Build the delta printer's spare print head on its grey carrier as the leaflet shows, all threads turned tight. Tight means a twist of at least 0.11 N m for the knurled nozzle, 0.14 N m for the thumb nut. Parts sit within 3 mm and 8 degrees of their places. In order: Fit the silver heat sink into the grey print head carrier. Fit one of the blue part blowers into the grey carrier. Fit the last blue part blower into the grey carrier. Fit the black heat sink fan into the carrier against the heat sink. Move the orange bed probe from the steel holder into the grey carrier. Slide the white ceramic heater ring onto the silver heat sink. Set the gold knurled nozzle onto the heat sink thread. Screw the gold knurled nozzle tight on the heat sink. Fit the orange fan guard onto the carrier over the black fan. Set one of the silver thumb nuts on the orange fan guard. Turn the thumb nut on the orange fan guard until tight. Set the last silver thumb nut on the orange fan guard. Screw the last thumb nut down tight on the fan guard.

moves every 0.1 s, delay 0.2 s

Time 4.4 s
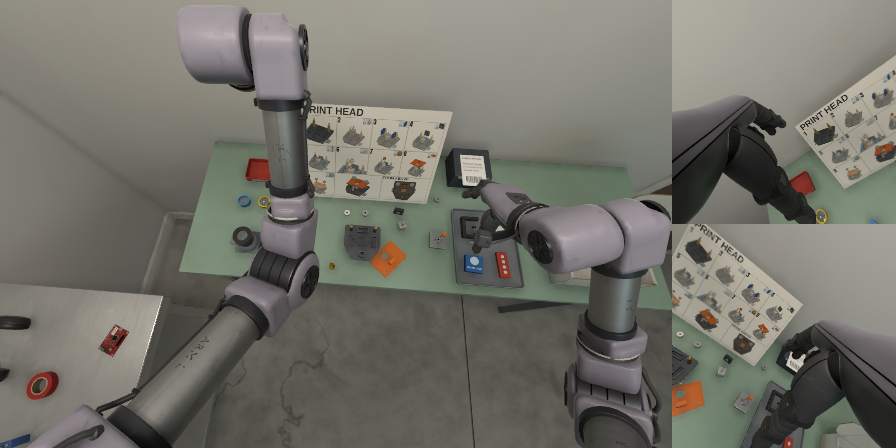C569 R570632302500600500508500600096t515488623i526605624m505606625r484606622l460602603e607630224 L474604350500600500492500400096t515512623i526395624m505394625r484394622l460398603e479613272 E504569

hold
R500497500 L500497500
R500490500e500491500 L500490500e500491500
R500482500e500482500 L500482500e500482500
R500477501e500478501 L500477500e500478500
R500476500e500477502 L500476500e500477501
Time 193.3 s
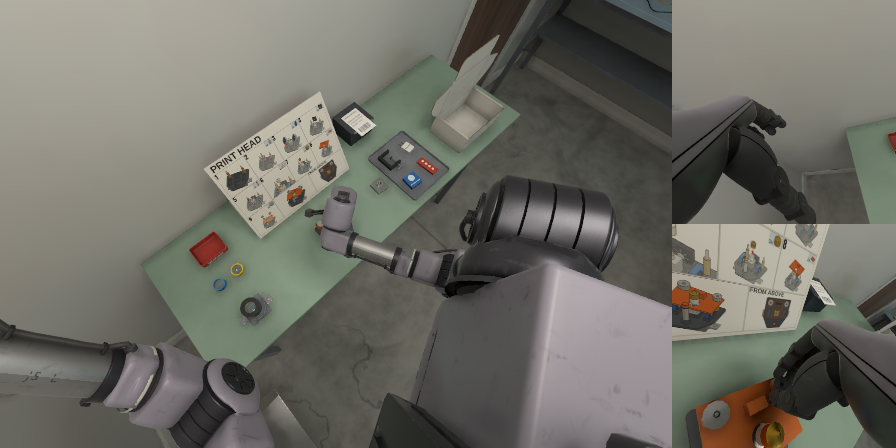C568 R502709349499600500535501594013t515531624i522560626m505559625r488542556l472539551e562653280 L384605251500600500591500459096t515512623i526395624m505394625r484394622l460398603e458614230 E434568

R499500500499557499500
R499500500499548499500
R499499500499527498500
hold
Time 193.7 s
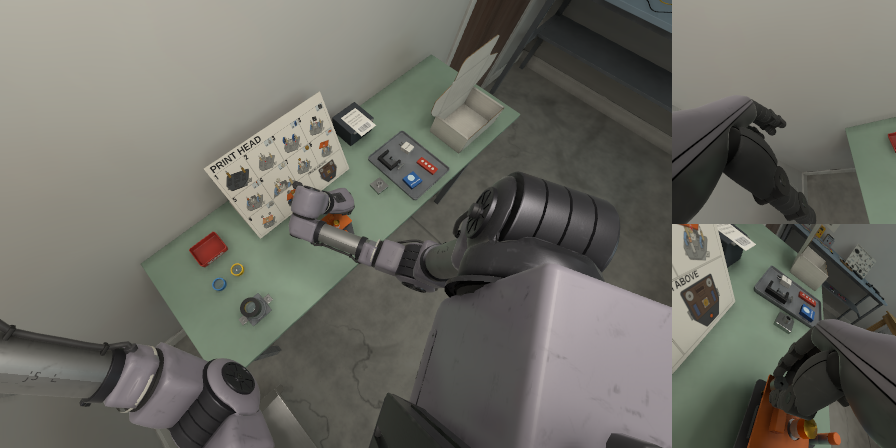C568 R503709349499600501592501540013t515531624i522560626m505559625r488543556l472540551e544652289 L383605251500600500591501459096t515512623i526395624m505394625r484394622l460398603e458614230 E434568

R499500500
Rt503515495i499489496m500495498l500501500
R499500500500501500500t502509498i499493498m500497499
R499500500500504500500t500502500i500499500m500499500l500499500
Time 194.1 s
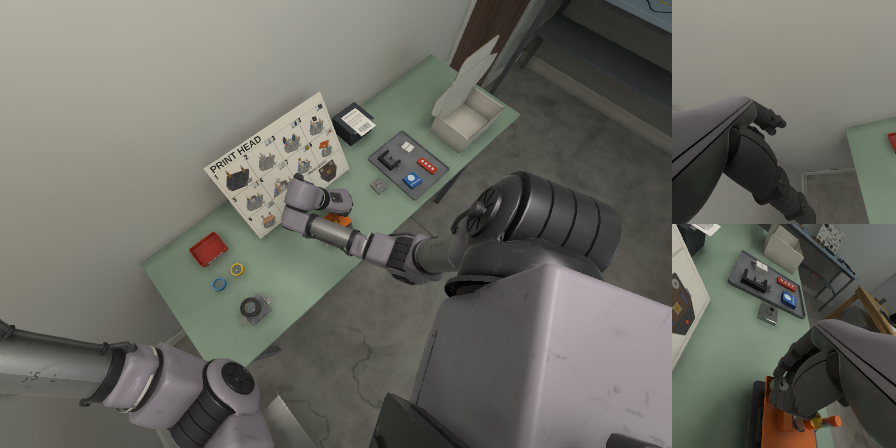C568 R503709349500600500594500534013t515531624i522560626m505559625r488543556l472540551e542652290 L384605251500600500591500459096t515512623i526395624m505394625r484394622l460398603e458614230 E434568

R499500500500505501500t500499500i500501500m500500499l500499500
R500500500499504501500m500501500
R500500500499503500500t501499500
R499499500i500501500m500501500
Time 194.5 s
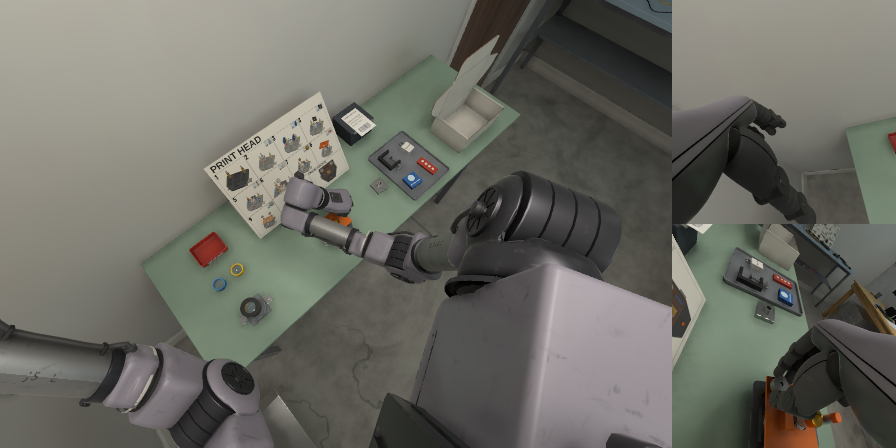C568 R503709349499600500596501528017t514529624i522562627m505561625r488543556l472539551e541652291 L384605251500600500591500459096t515512623i526395624m505394625r484394622l460398603e458614230 E434568

R499498500500492500500t500496500i500504500m500504500
R500497500500473500500t500494500i501508499m500507500r500498504l500499503
R500496499500457500500t500496500i501506499m500507500r500499505l501498505
R500496499500450500500t500499500i500503499r500499505l500499506
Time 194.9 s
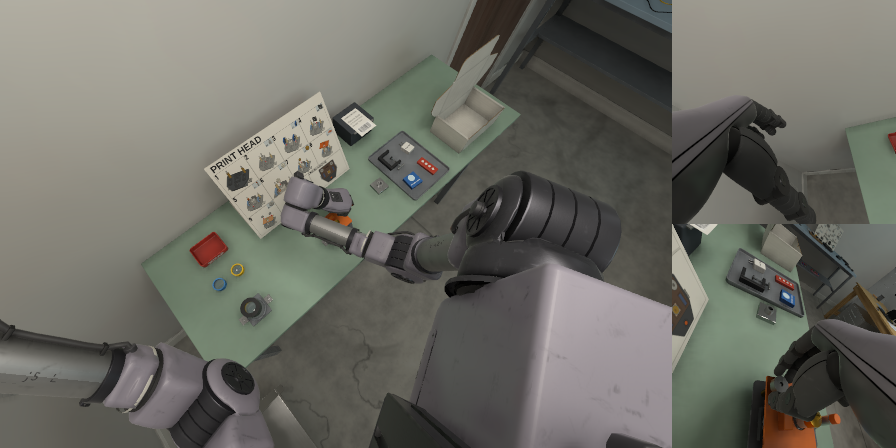C568 R502708349500600499590501544024t515526624i522566626m505565625r488543556l472539551e544653289 L383605251500600500591500459096t515512623i526395624m505394625r484394622l460398603e458614230 E434568

R500497500501448500500t500501500m500501500r500499505l500499505
R502499498501450500500t498502500i500499500m500499500r500499505
R503501497500450500500t497501500r500499504l500500502
R501501499500448501500i500499500
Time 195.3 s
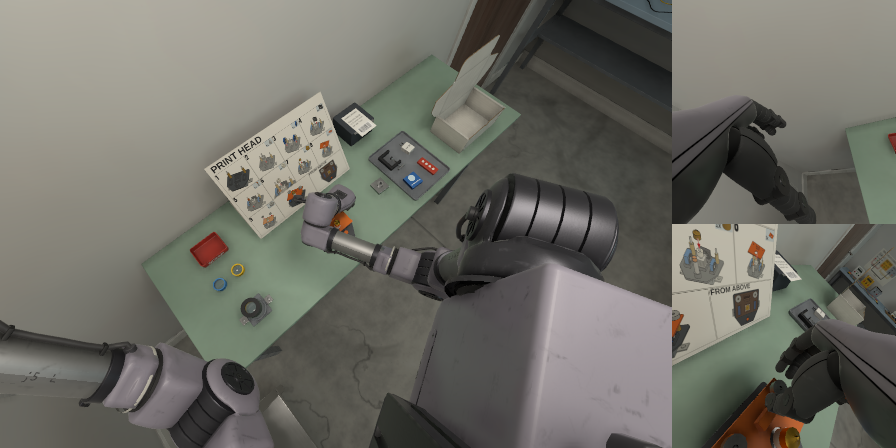C568 R502706349500600500537500593027t516527624i522569625m505569625r489541563l473537558e561653280 L384605251500600500591500459096t515512623i526395624m505394625r484394622l460398603e458614230 E434568

R500500500500449501500l500500501
R501499500500449501500
R501499500500450501500
R501500500500449501500
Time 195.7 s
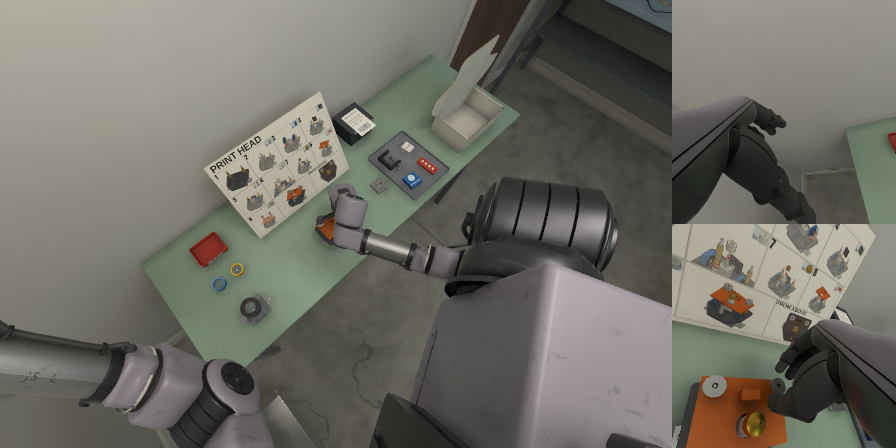C568 R502707349501600500462500593027t515526625i522568625m505568625r489540566l473538559e581648285 L384605251500600500591500459096t515512623i526395624m505394625r484394622l460398603e458614230 E434568

R501501500499449501500
R501502500499449501500
R501503500499449500500
R501504500499450500500
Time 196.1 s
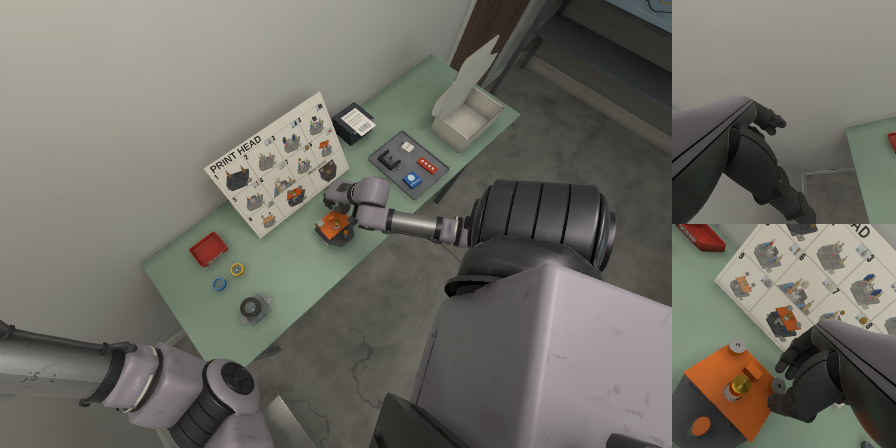C568 R502707348501600500409501541027t515526625i522568625m505568625r489540566l473537559e594637303 L383605251500600500591500459096t515512623i526395624m505394625r484394622l460398603e458614230 E434568

R500504500499458501500
R500501501499476501500
R500500500
hold
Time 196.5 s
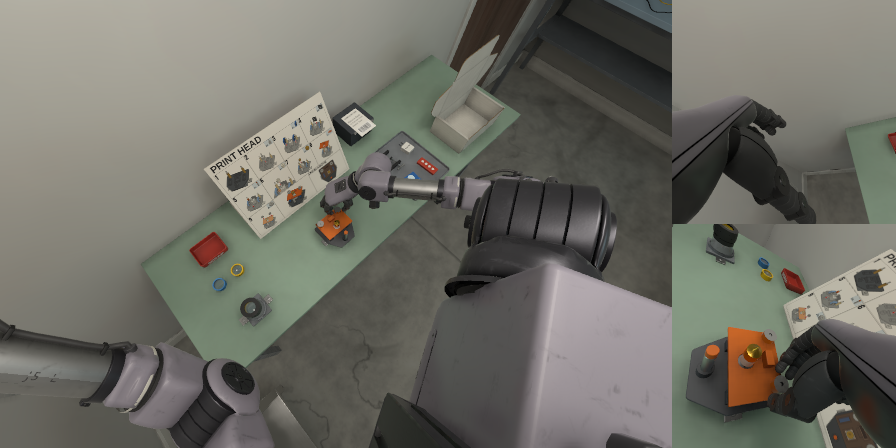C568 R502709348500600501401500484027t515526625i522568625m505568625r489540566l473537559e592630318 L383605251500600500591500459096t515512623i526395624m505394625r484394622l460398603e458614230 E434568

R500500500499500500500
hold
hold
Rt500503500i500497500m500497500
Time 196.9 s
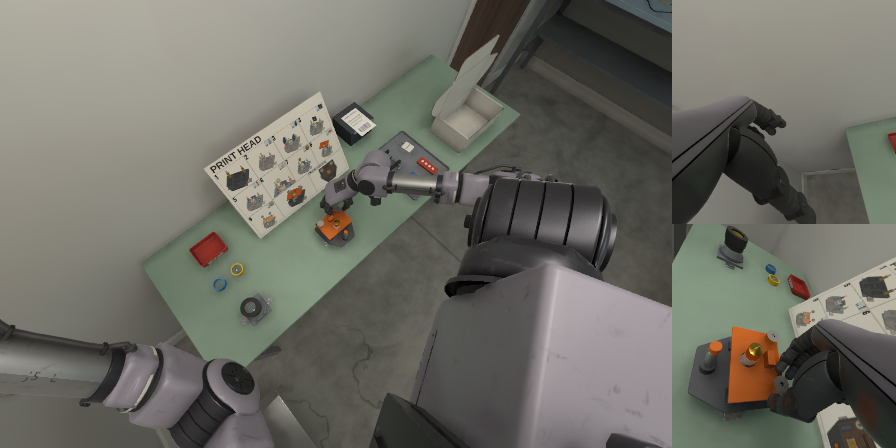C568 R503709348500600500401500483027t515526625i522568625m505568625r489540566l473537559e592629319 L383605251500600500591500459096t515512623i526395624m505394625r484394622l460398603e458614230 E434568

Rt500505500i500495500m500495500
Rt500505500i500495500m500495500
Rt500505500i500495500m500495500
Rt500499500i500495500m500495500
Ri499495500m500495500
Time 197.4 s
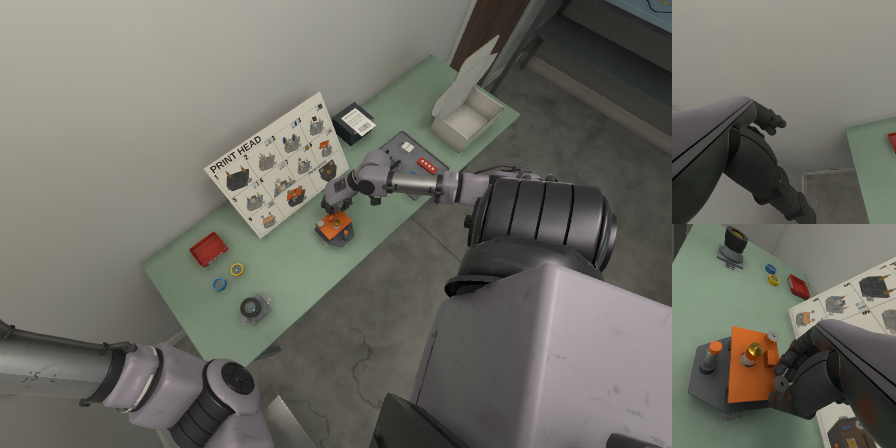C568 R503709348500600500401500483018t515530625i522563625m505563625r489540566l473537559e592629319 L384605251500600500591500459096t515512623i526395624m505394625r484394622l460398603e458614230 E434568

Rt501504499i500499499m500499499
Rt501513497i500497498m500498498r500500499l500500499
Rt502519495i500494498m500495497r500500497l500500497
Rt502520494i499491498m500492497
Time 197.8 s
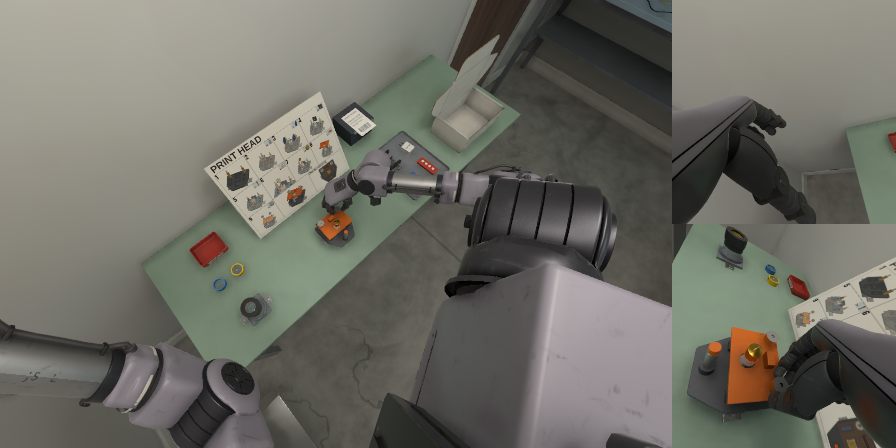C568 R503709348500600500401500483016t515530625i522561625m505561625r489540565l473537559e592630319 L384605251500600500591500459096t515512623i526395624m505394625r484394622l460398603e458614230 E434568

R499500500500506500500t502518494i499491497r500500497
R499500500500524500500r500500497l500500498
R499500500500541500500l500500498
R499500500501548500500r500500497l500500498
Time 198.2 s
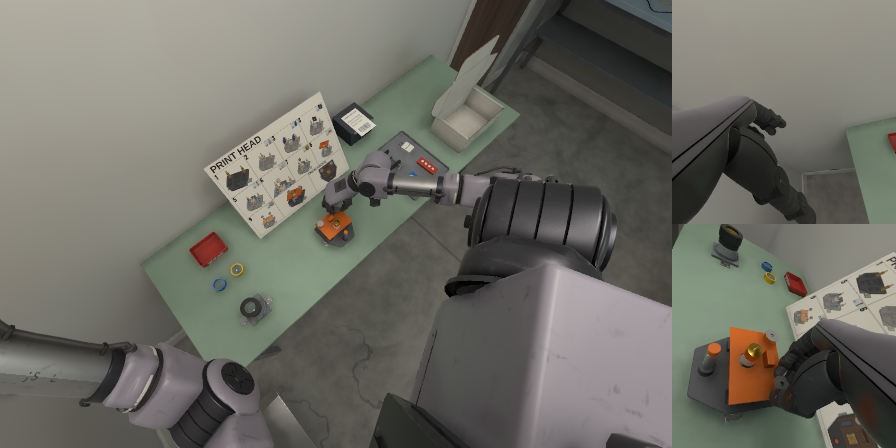C568 R503709348501600500400501500014t515532624i522561625m505560625r489541561l473537556e593631315 L383605251500600500591500459096t515512623i526395624m505394625r484394622l460398603e458614230 E434568

R499500500501550500500l500501498
R499500501501553500500m500492496r500501497l500501498
R499500501501555499500
R499500501501557499500r500501498l500501498
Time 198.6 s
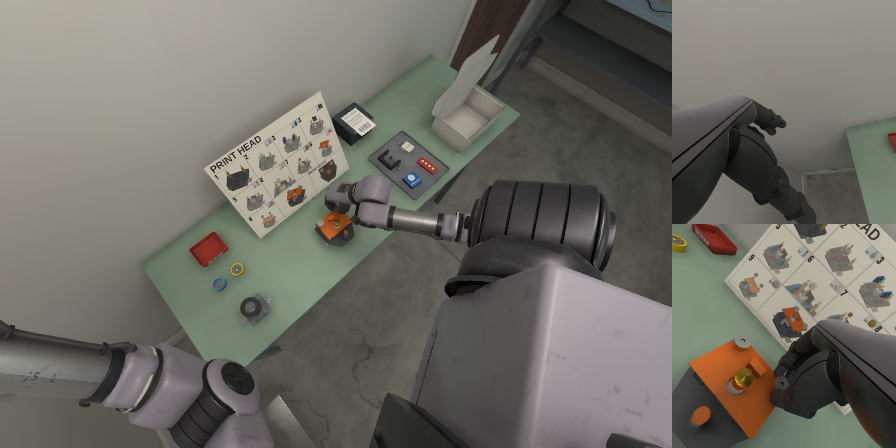C568 R502709348500600499426501567014t515532624i522560625m505561625r488541558l473538553e590642294 L384605251500600500591500459096t515512623i526395624m505394625r484394622l460398603e458614230 E434568

R500500501501556499500
R500500501501557499500
R500500501500557499500r500501499l500501499
R501500501500557499500
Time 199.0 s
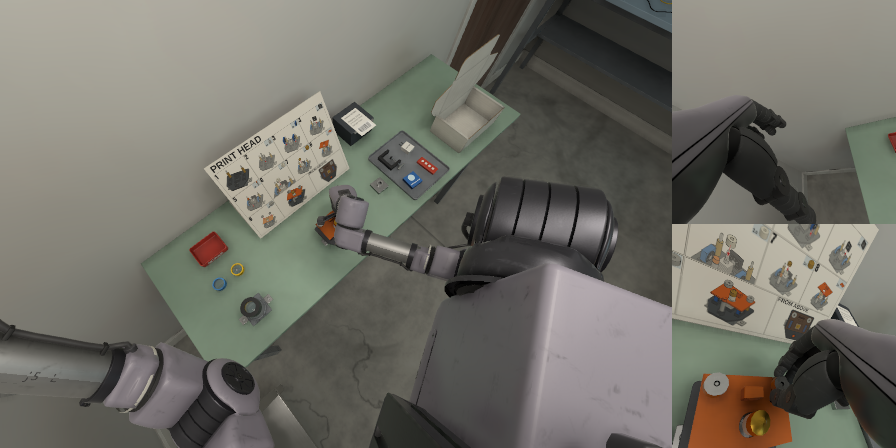C568 R502709349499600499502501600013t514532624i522560625m505561625r488542556l472539552e571651280 L383605251500600500591500459096t515512623i526395624m505394625r484394622l460398603e458614230 E434568

R501500501500557499500
R501500501500557499500
R501500500499556499500
R501499500499539498500
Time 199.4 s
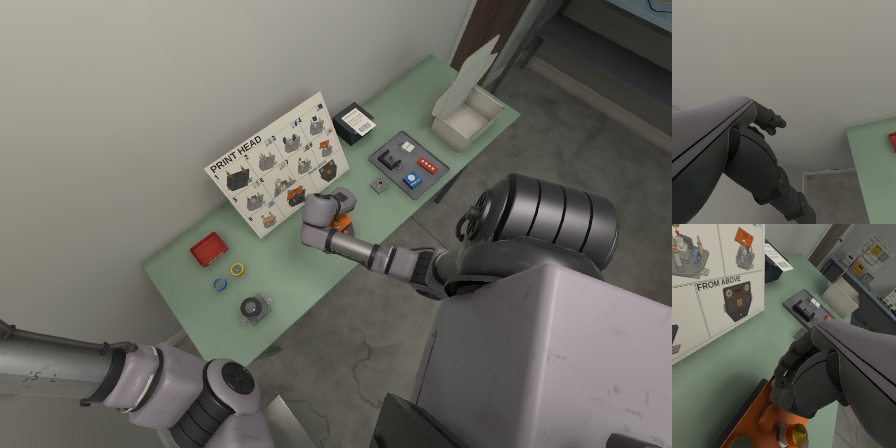C568 R502709349498600501577501564013t514532624i522560625m505561625r488543556l472540551e549653284 L384605251500600500591501459096t515512623i526395624m505394625r484394622l460398603e459614230 E434568

R501499500499517498500
R500500499499504499500t502517495i499493498
Rt502513496i500495498m500493497
hold
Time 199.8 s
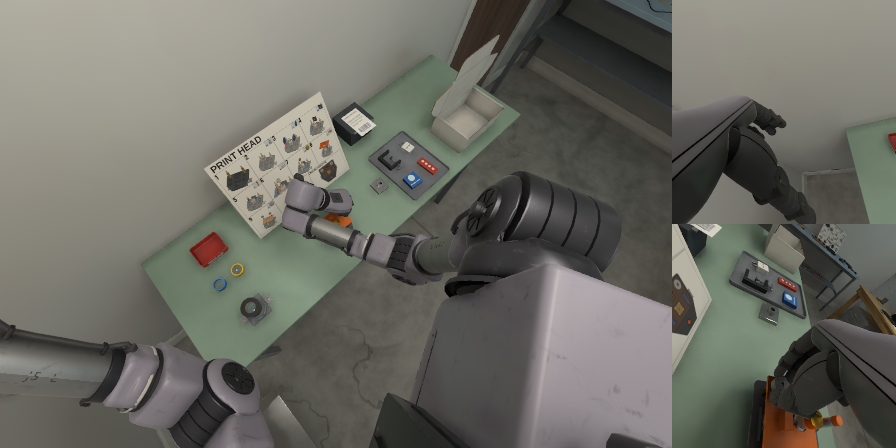C568 R502709349500600501594500534014t514532624i522560625m505561625r488543556l472540551e542652290 L384605251500600500591500459096t515512623i526395624m505394625r484394622l460398603e458614230 E434568

R501500499499502500500t501506499i500497499m500497499
R501500500500505500500t499500500i500499500m500499500
R500500500500505500500i500501500m500501500
R500500499500503500500t500500499
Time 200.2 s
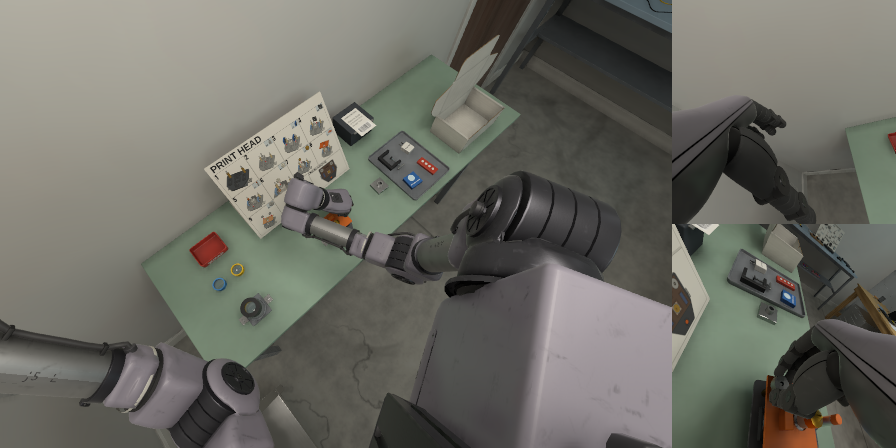C568 R502709349500600500595500530015t514531625i522561625m505561625r488543556l472540551e541652291 L383605251500600500591500459096t515512623i526395624m505394625r484394622l460398603e458614230 E434568

R500499499500502500500t501500500i500501500m500501500
R500499500500500500500t501498500i500502500m500502500
R500497500499485500500t500495500i501505500m500505500r500499502l500499501
R500496500499465500500i500505500r500499505l500499504
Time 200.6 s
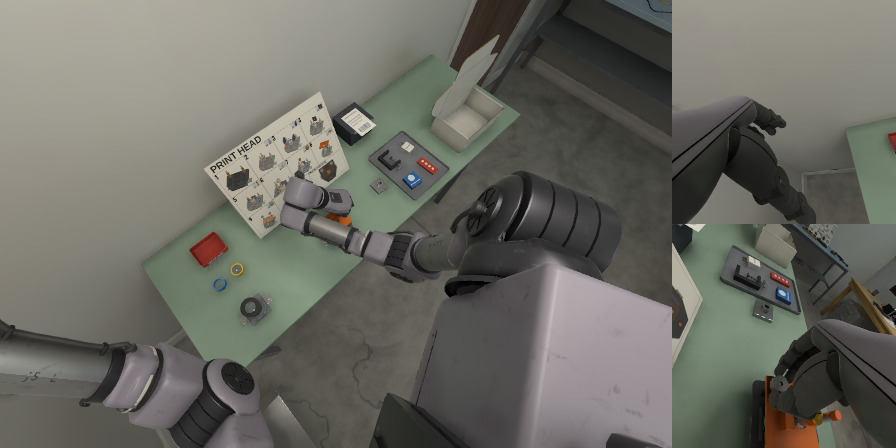C568 R502709349500600500596500528019t514529625i522563625m505563625r488543556l472540551e541652291 L383605251500600500591500459096t515512623i526395624m505394625r484394622l460398603e458614230 E434568

R500497499500453500500t500498500r500497506l500499504
R500497500501450501500r500498506l500499505
R501498499500449501500r500499505l500499504
R502499498500449500500r500500504l500499504
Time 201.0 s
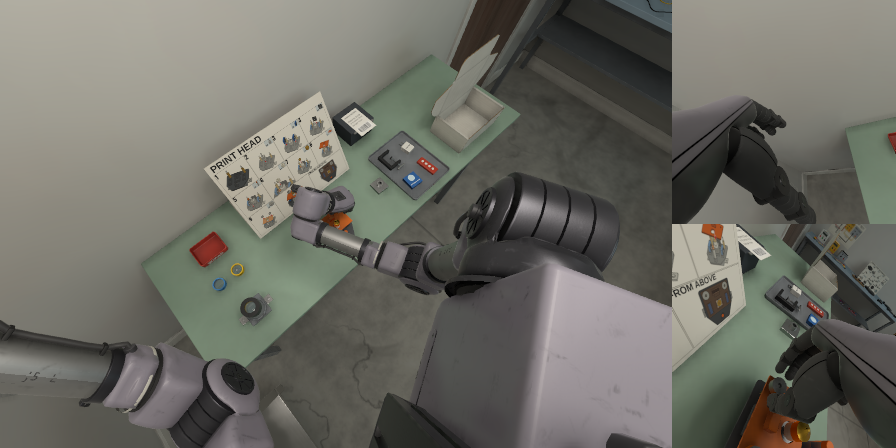C568 R502707349499600500563501578026t517526625i522568625m505567625r489540562l473539555e553653283 L383605251500600500591500459096t515512623i526395624m505394625r484394622l460398603e458614230 E434568

R501500499501450500500
R500499500501449501500t500499500
R501500499500448501500
R500500500500450501500
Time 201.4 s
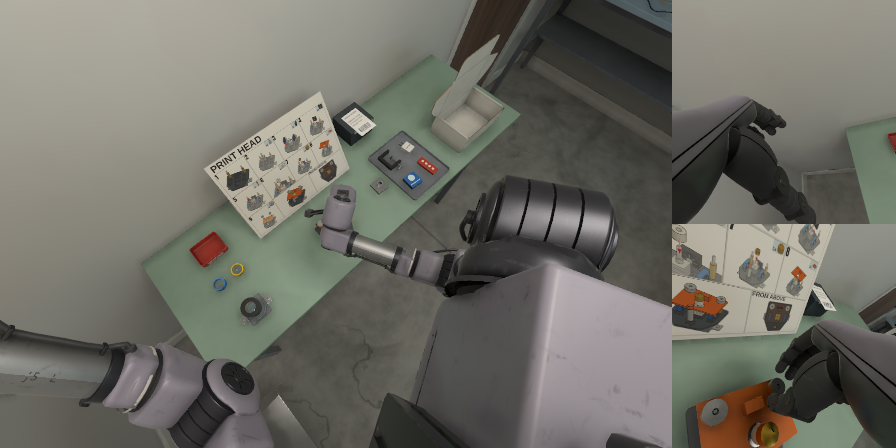C568 R502707349501600500491500600026t515526625i522568625m505568625r489540566l473538559e574650281 L383605251500600500591500459096t515512623i526395624m505394625r484394622l460398603e458614230 E434568

R500500500500449501500
R500499500499450501500
R501500500499450501500
R500502501499449501500
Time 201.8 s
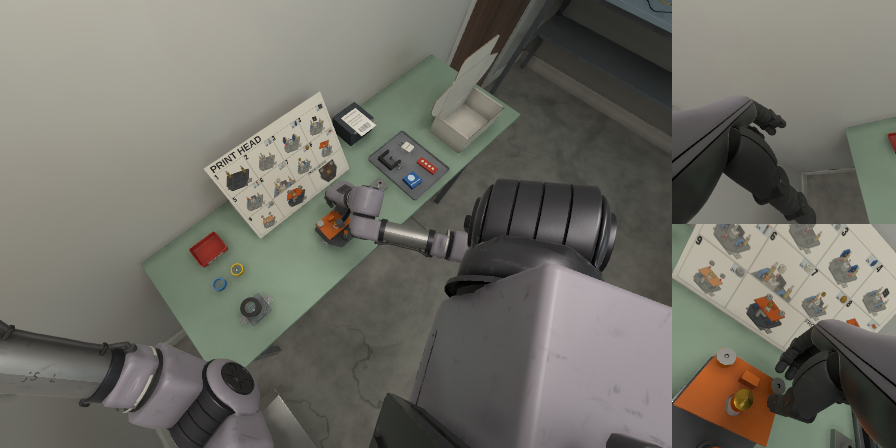C568 R502707348501600500425501566027t515526625i522568625m505568625r489540566l473538559e590642294 L384605251500600500591500459096t515512623i526395624m505394625r484394622l460398603e458614230 E434568

R501504501499450501500
R500505501499452501500
R500503500499464501500
R499500500499483501500
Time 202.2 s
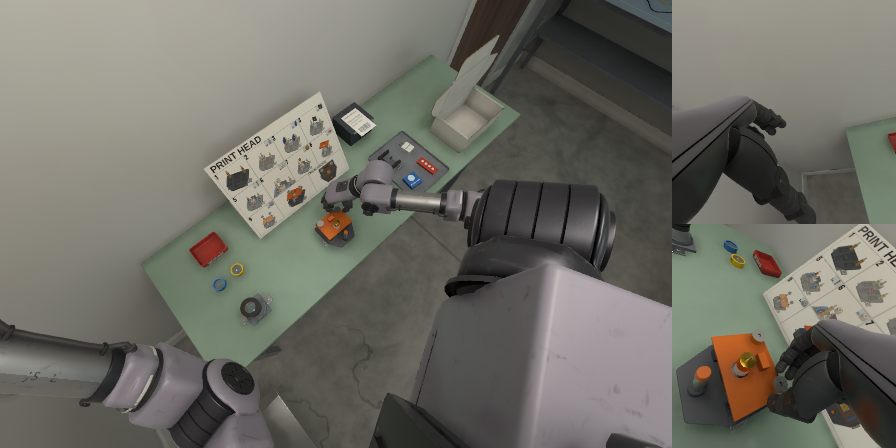C568 R503709348501600501400501498027t515526625i522568625m505568625r489540566l473538559e593631315 L384605251500600500591500459096t515512623i526395624m505394625r484394622l460398603e458614230 E434568

hold
hold
hold
hold
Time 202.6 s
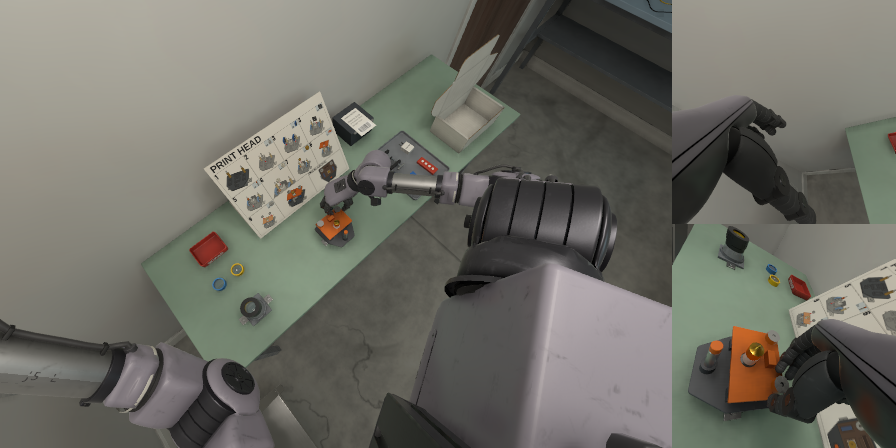C568 R502709348500600500401500483027t515526625i522568625m505568625r489540566l473538559e592630318 L383605251500600500591500459096t515512623i526395624m505394625r484394622l460398603e458614230 E434568

Rt500503500i500499500m500498500
Rt500506500i500496500m500495500
Rm500495500
Rt500505500i500496500m500495500
Rt500500499i500496500m500495500
Ri500496500m500494500
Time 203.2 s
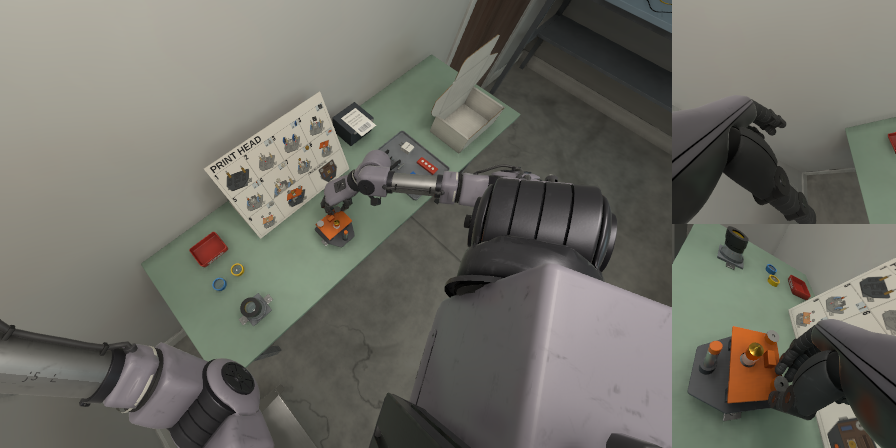C568 R503709348500600500401500483019t515530625i522564625m505563625r489540566l473538559e592630319 L384605251500600500591500459096t515512623i526395624m505394625r484394622l460398603e458614230 E434568

R500500500i500495500m500500499
Ri500495500
Ri500499500m500497499
Rt501506499i500498499m500493499r500500499l500500499
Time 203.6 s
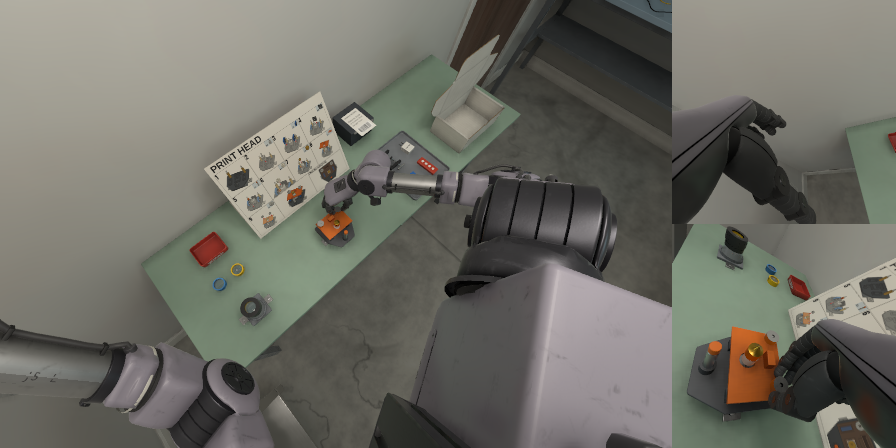C568 R502709348500600500401500483017t515529624i522560626m505561626r489540566l473538559e591630319 L383605251500600500591500459096t515512623i526395624m505394625r484394622l460398603e458614230 E434568

Rt501510498i500496498m500493498r500500497l500500497
Rt501511497i500495498m500493497
R501500500500505499500t501511497i500494498m500493497r500500497
R501500500500523499500r500500497l500500498
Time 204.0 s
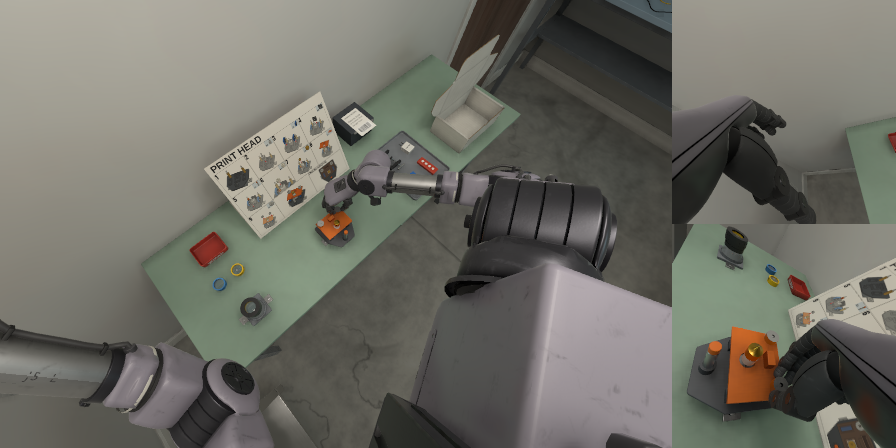C568 R502709348500600500401500483014t515530624i522560625m505560626r489540563l473538557e592630319 L383605251500600500591500459096t515512623i526395624m505394625r484394622l460398603e458614230 E434568

R500500500500540500500t501512497m500492497l500500498
R500500500500548500500i499493497r500500497l500500498
R500500500501551500500t501514496i499492497m500491496r500501497l500501498
R500501500501552500500t501515495m500490495l500501498
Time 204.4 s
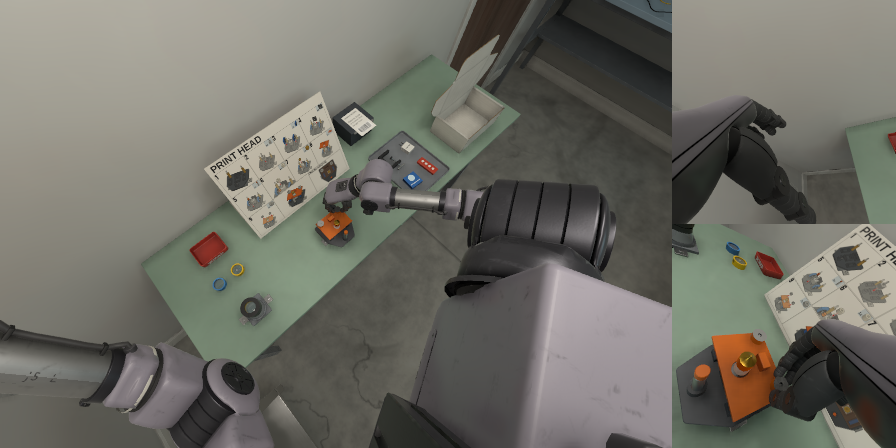C568 R502709348501600499406501533014t515531624i522560625m505560626r489540560l473538555e593636305 L384605251500600500591500459096t515512623i526395624m505394625r484394622l460398603e458614230 E434568

R500501500501555500500r500501498l500501498
R500500500501557499500r500501498l500501498
R500500500500556499500
R500500500500558499500
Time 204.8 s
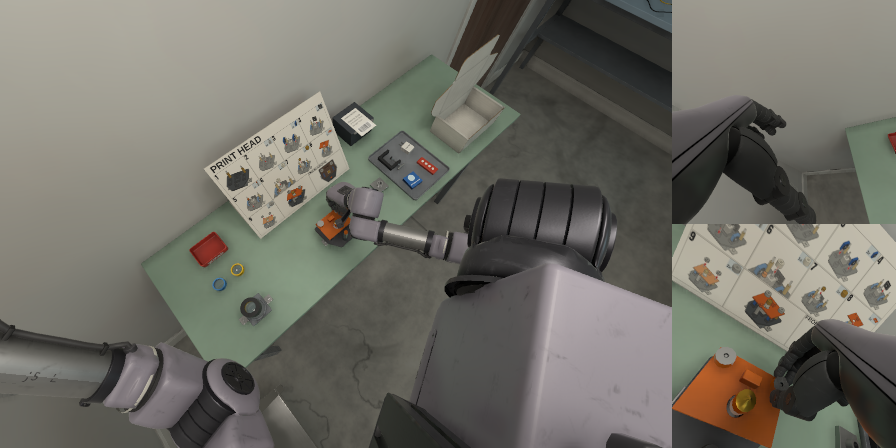C568 R502709349500600499458501591013t514531624i522560625m505559625r488541557l473539552e582647285 L383605251500600500591500459096t515512623i526395624m505394625r484394622l460398603e458614230 E434568

R500500500501557499500t503515496r500501499l500501499
R500500500501557499500
R500500500500557499500
R500500500499557499500
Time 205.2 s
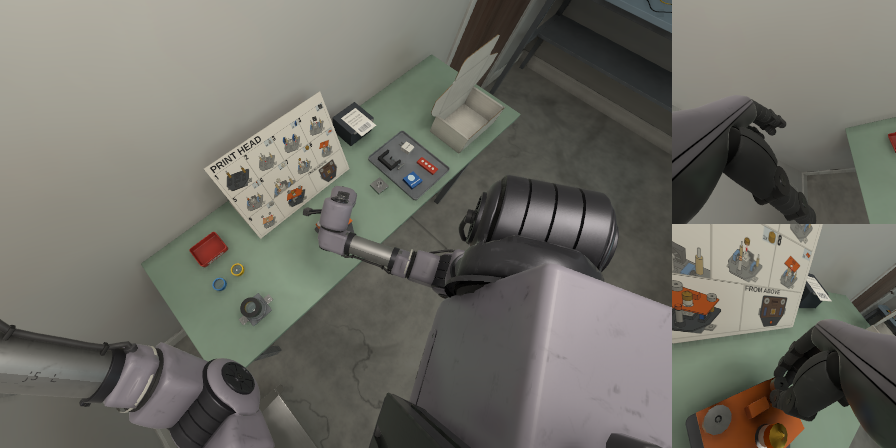C568 R502709349499600500541500591013t515531624i522559625m505559625r488542556l472540551e560653280 L384605251500600500591500459096t515512623i526395624m505394625r484394622l460398603e458614230 E434568

R499500500499557499500
R499499500499543499500
R499499500499520499500
hold
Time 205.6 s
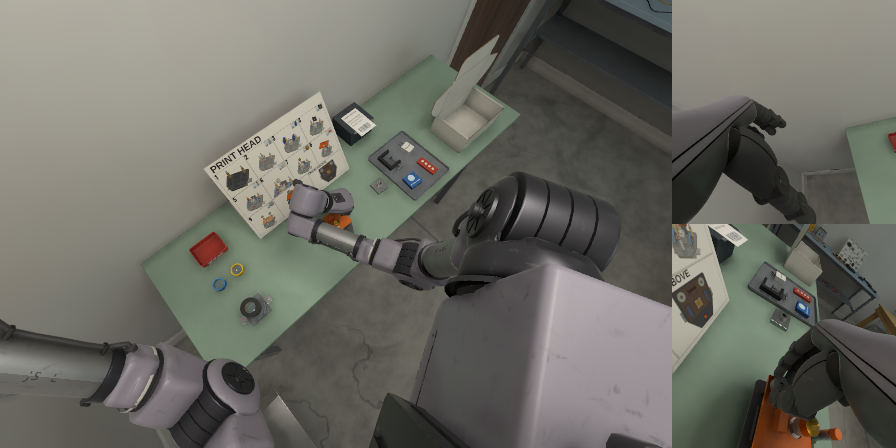C568 R503709349499600500593500538013t515531624i522559625m505559625r488543555l472540551e543652289 L383605251500600500591501459096t515512623i526395624m505394625r484394622l460398603e458614230 E434568

hold
R499500500500500500500t502514496
R499500500500503500500t501507498i500496499m500495498
R499500500500505500500t500499500i500501500m500499500
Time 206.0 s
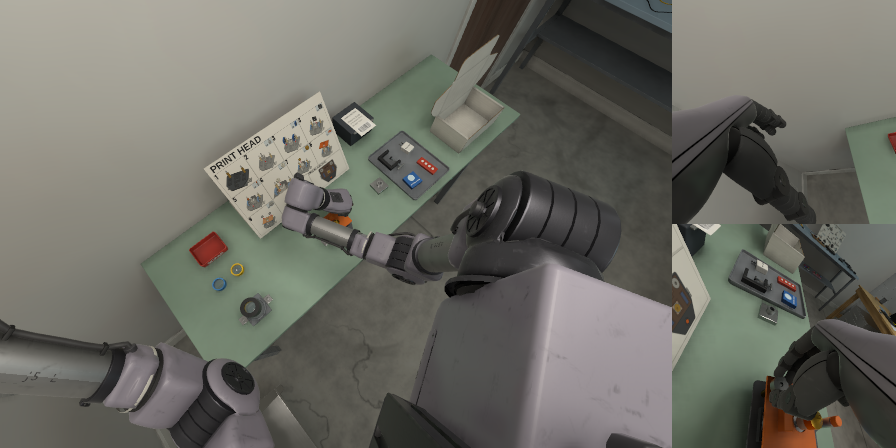C568 R503709349500600500594500534013t515531624i522559625m505559625r488543555l472540551e542652290 L384605251500600500591500459096t515512623i526395624m505394625r484394622l460398603e458614230 E434568

R499500500500505500500m500501500
R499500499500503500500i500501500
R500499499t500499500i500501500m500500499
R500498499499497500500t500498500i500501500m500501499
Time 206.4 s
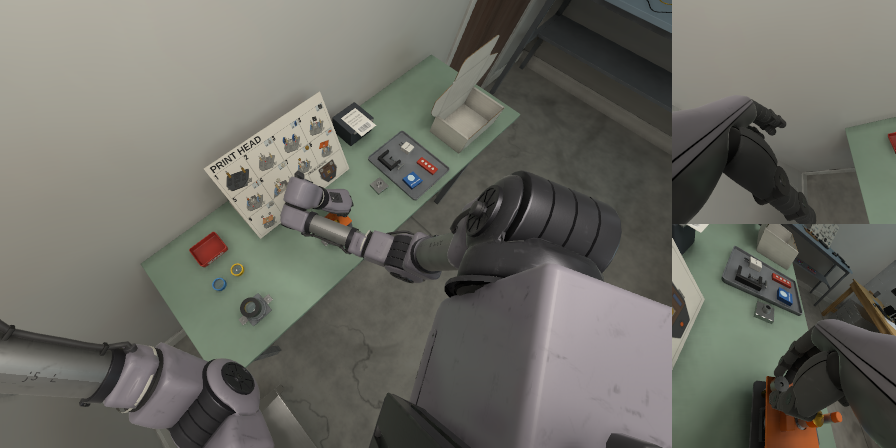C568 R502709349500600500596500528017t514530624i522561625m505562626r488543555l472540551e541652291 L383605251500600500591500459096t515512623i526395624m505394625r484394622l460398603e458614230 E434568

R500497500500479500500t500495500i501505500m500505499r500500501l500500501
R499496500500460500500i501506500m500508500r500499505l500499504
R500497499500452500500t501498500m500506500r500498508l501497505
R500496500500450500500i500502500m500502500r500497507l501498506
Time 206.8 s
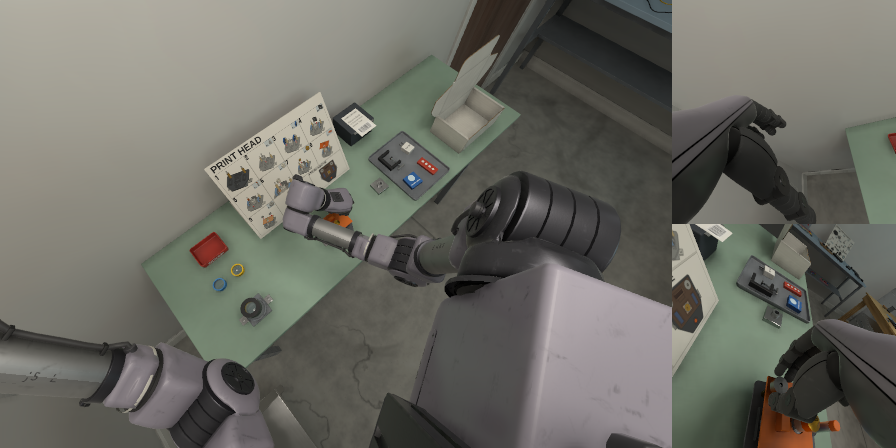C568 R502708349500600500584500555025t514526624i522566625m505567625r488542557l472540552e546653286 L383605251500600500591500459096t515512623i526395624m505394625r484394622l460398603e458614230 E434568

R501498499500449500500m500499500r500499505
R502500498500448501500t498500500r500500503l500500503
R501501499500449501500t498498501l500500502
R501500500501450501500
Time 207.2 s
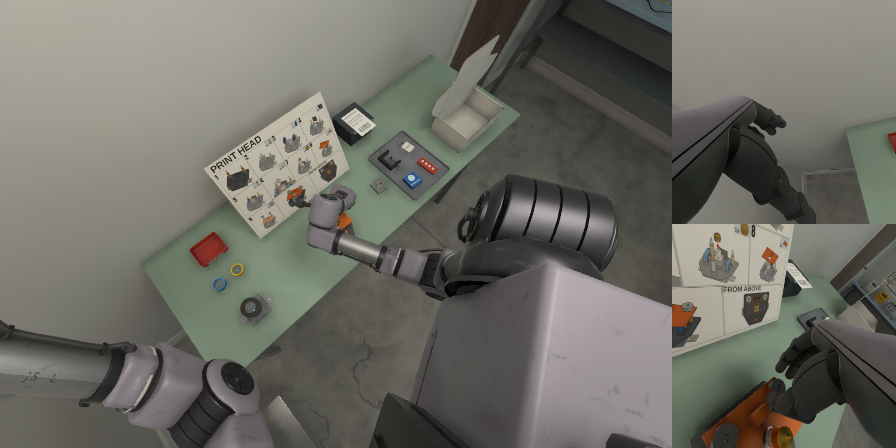C568 R502707349500600499523501597027t516527624i522568625m505568625r489540565l473538558e565652280 L384605251500600500591500459096t515512623i526395624m505394625r484394622l460398603e458614230 E434568

R501499500501449501500
R501499500500449501500
R500500500499450501500t501501500
R501500500499449501500
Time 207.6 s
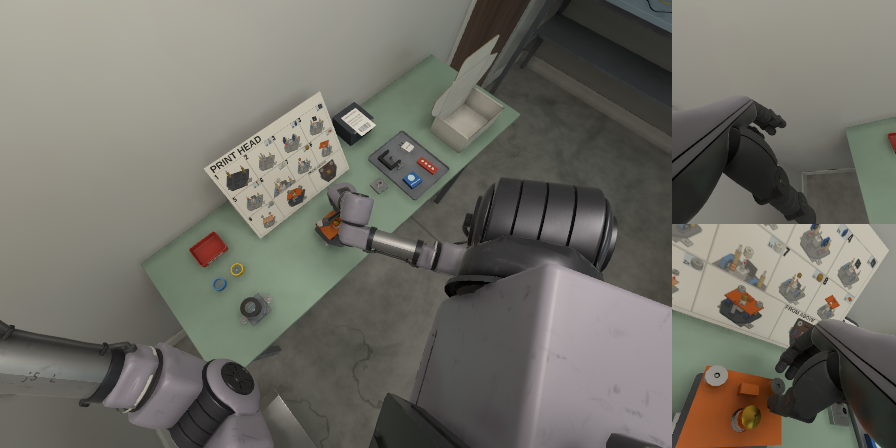C568 R502707349501600500450500586028t514525625i522568625m505568625r489540566l473538559e584646287 L384605251500600500591500459096t515512623i526395624m505394625r484394622l460398603e458614230 E434568

R501501500500449501500
R501503500500450501500
R501504500499451500500
R501504501499454500500
